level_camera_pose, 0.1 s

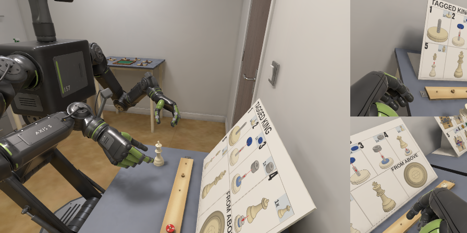R -76 360 499, 74 60 32, 40 0 -92, 28, tips 15 17 124, 15 77 125, 7 43 74, -10 41 66, -21 39 60. L -31 385 760, -9 62 -78, -99 0 11, 42, tips 15 -19 124, 21 -75 125, 4 -75 125, -12 -76 122, -28 -78 109. Base. Camera 481, 1 43 90, 100 -2 0
R481590375574560532540500408028t500500500i500500500m500500500r500500500l500500500 L492596440491562422401500511042t500500500i500500500m500500500r500500500l500500500 B500500500

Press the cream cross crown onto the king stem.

done
